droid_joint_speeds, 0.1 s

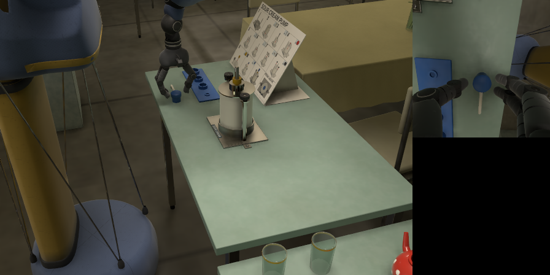R joints 90 4 -120 125 -65 -17 20, 418 81 50, 0 0 -100, -99 -14 0, 56, tips 0 -39 176, 15 39 178, -15 39 178. Torso joints 786. Base. Camera 336 -1520 876, 10 83 -55, 99 -14 -3

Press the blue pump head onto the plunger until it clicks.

[-0.01, 0.00, -0.01, -0.01, 0.01, -0.02, -0.01, 0.63, 0.000, 0.000, 0.000, 0.000, 0.000, 0.000, 0.000, 0.000, 0.000, 0.001, 0.000, 0.000, 0.00]
